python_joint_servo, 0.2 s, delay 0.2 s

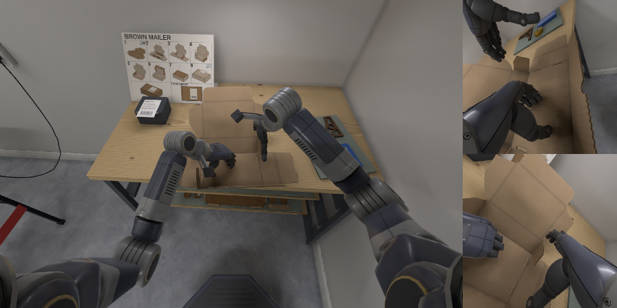R joints 24 55 -60 88 32 -92 39, 545 -99 961, -17 -1 -98, 98 5 -17, 96, tips 15 -36 108, 21 129 108, 4 127 110, -13 126 108, -30 123 86. L joints 3 25 -19 85 32 -79 -38, 507 33 868, 1 0 -100, -54 84 -1, 54, tips 15 -12 125, 20 -81 125, 4 -81 126, -12 -82 122, -28 -84 109. Torso joints 618. Base. Head 0 52. Camera 104 -1 1473, 62 0 -79, 0 -100 0
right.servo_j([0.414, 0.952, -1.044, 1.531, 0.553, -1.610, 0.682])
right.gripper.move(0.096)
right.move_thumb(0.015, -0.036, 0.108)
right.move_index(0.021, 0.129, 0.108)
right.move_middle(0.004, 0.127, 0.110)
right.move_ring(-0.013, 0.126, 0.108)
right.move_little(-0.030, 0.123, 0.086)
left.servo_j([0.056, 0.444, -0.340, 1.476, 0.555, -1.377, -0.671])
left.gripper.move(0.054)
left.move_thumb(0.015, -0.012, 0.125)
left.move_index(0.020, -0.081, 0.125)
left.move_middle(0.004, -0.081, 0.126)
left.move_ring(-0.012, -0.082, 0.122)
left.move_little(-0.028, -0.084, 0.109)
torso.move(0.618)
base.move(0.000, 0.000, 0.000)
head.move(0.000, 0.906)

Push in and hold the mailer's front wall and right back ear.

right.servo_j([0.432, 0.892, -1.077, 1.537, 0.495, -1.557, 0.692])
right.move_thumb(0.015, -0.037, 0.106)
right.move_index(0.021, 0.130, 0.107)
right.move_middle(0.004, 0.131, 0.108)
right.move_ring(-0.013, 0.131, 0.104)
right.move_little(-0.031, 0.125, 0.084)
left.servo_j([0.064, 0.417, -0.335, 1.453, 0.568, -1.338, -0.709])
left.gripper.move(0.039)
left.move_thumb(0.012, -0.017, 0.125)
left.move_index(0.021, -0.081, 0.125)
left.move_middle(0.004, -0.081, 0.125)
torso.move(0.617)
